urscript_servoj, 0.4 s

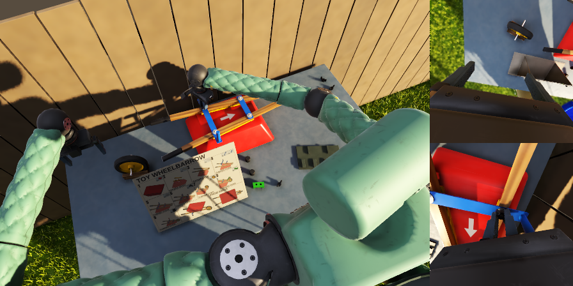R joints 59 8 -66 73 -125 97 119, 854 113 161, 0 0 -100, 89 46 0, 15. L joints 87 85 -84 111 90 -92 26, 628 602 403, 0 0 -100, 0 -100 0, 110. Torso joints 792. Base. Camera -5 283 1303, 49 -11 -87, -35 -93 -8
servoj([1.0330, 0.1481, -1.1535, 1.2800, -2.1802, 1.6864, 2.0741]) # right
rq_move(221) # right
servoj([1.5137, 1.4896, -1.4742, 1.9395, 1.5735, -1.6051, 0.4496]) # left
rq_move(0) # left
set_torso([0.792])
set_base([0.000, 0.000, 0.0000])

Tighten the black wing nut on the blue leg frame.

servoj([0.9644, 0.1127, -1.0388, 1.2787, -2.2909, 1.7492, 2.7670]) # right
rq_move(255) # right
servoj([1.5129, 1.4895, -1.4748, 1.9399, 1.5728, -1.6039, 0.4500]) # left
set_base([0.000, 0.000, 0.0001])
